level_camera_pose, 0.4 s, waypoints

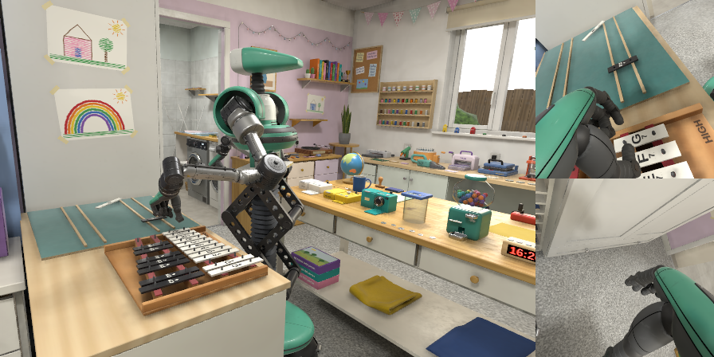R -259 379 1820, 27 96 7, -93 24 27, 96, tips 15 -12 123, 21 106 124, 4 106 125, -13 107 122, -28 104 102. L -290 362 1040, 17 97 16, 70 0 -71, 16, tips 17 -25 106, 17 -69 108, 6 -43 74, -10 -40 66, -21 -39 59. Base. Camera 442, 1 20 98, 100 -3 0
R435595705527596507407524527096t500500500i500500500m500500500r500500500l500500500 L428590510517597516570500429016t500500500i500500500m500500500r500500500l500500500 B500500500

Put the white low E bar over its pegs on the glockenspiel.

L401590535514597519579501438016
